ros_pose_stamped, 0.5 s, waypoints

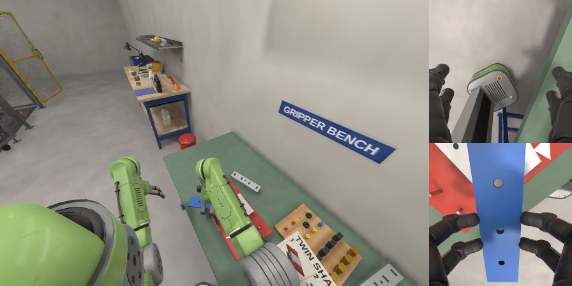R 415 156 180, 0 0 -100, -98 -18 0, 45, tips 18 -31 133, 18 30 133, -18 30 133, -18 -31 132. L 325 444 174, 0 0 -100, 87 -50 0, 126, tips 18 74 147, 18 -74 147, -18 -74 147, -18 74 147. Base. Camera 112 30 829, 72 25 -64, 33 -94 0
right_pose: {position: {x: 0.4154, y: 0.1563, z: 0.1798}, orientation: {x: 0.768, y: -0.640, z: 0.001, w: 0.000}}
right_gripper: {position: 0.0452}
right_thumb: {thumb_x: 0.0184, thumb_y: -0.0311, thumb_z: 0.1325}
right_index: {index_x: 0.0184, index_y: 0.0301, index_z: 0.1326}
right_middle: {middle_x: -0.0184, middle_y: 0.0305, middle_z: 0.1326}
right_ring: {ring_x: -0.0184, ring_y: -0.0306, ring_z: 0.1322}
left_pose: {position: {x: 0.3253, y: 0.4438, z: 0.1736}, orientation: {x: -0.865, y: -0.501, z: -0.002, w: 0.001}}
left_gripper: {position: 0.1261}
left_thumb: {thumb_x: 0.0184, thumb_y: 0.0740, thumb_z: 0.1466}
left_index: {index_x: 0.0184, index_y: -0.0740, index_z: 0.1465}
left_middle: {middle_x: -0.0184, middle_y: -0.0740, middle_z: 0.1465}
left_ring: {ring_x: -0.0184, ring_y: 0.0741, ring_z: 0.1465}
base: {forward: 0.0000, left: 0.0000, turn_left: 0.000}

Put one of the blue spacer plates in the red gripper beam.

right_pose: {position: {x: 0.5313, y: 0.1483, z: 0.1730}, orientation: {x: 0.931, y: -0.365, z: 0.002, w: 0.001}}
right_gripper: {position: 0.0303}
right_thumb: {thumb_x: 0.0184, thumb_y: -0.0257, thumb_z: 0.1311}
right_index: {index_x: 0.0184, index_y: 0.0210, index_z: 0.1292}
right_middle: {middle_x: -0.0184, middle_y: 0.0210, middle_z: 0.1291}
right_ring: {ring_x: -0.0184, ring_y: -0.0209, ring_z: 0.1290}
left_pose: {position: {x: 0.3252, y: 0.4438, z: 0.1736}, orientation: {x: -0.865, y: -0.501, z: -0.001, w: 0.001}}
base: {forward: 0.0001, left: 0.0001, turn_left: 0.000}
